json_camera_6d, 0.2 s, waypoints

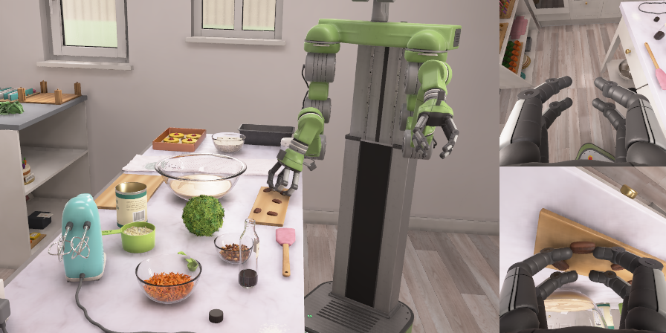R 87 83 1699, -42 90 13, 33 29 -90, 25, tips 18 -20 132, 18 21 132, -18 16 131, -18 -15 131. L 496 -45 1396, -16 88 -45, -98 -9 18, 31, tips 18 24 147, 18 -23 147, -18 -24 147, -18 23 147. Base. Camera 1519, 3 -95 -30
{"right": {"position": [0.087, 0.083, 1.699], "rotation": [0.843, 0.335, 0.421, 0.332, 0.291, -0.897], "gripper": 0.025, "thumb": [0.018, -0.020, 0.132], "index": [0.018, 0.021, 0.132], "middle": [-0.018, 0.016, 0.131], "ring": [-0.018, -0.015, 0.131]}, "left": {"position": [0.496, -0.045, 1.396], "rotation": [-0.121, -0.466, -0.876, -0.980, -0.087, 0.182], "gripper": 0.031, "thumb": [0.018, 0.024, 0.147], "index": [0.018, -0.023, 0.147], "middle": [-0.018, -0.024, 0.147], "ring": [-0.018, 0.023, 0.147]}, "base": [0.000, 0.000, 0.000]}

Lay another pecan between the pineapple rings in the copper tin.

{"right": {"position": [0.086, 0.086, 1.701], "rotation": [0.842, 0.337, 0.421, 0.330, 0.296, -0.896], "gripper": 0.011, "thumb": [0.018, -0.019, 0.129], "index": [0.018, 0.012, 0.128], "middle": [-0.018, 0.009, 0.128], "ring": [-0.018, -0.009, 0.128]}, "left": {"position": [0.495, -0.045, 1.396], "rotation": [-0.122, -0.467, -0.876, -0.980, -0.085, 0.182], "gripper": 0.031, "thumb": [0.018, 0.024, 0.147], "index": [0.018, -0.023, 0.147], "middle": [-0.018, -0.024, 0.147], "ring": [-0.018, 0.024, 0.147]}, "base": [0.000, 0.000, 0.000]}
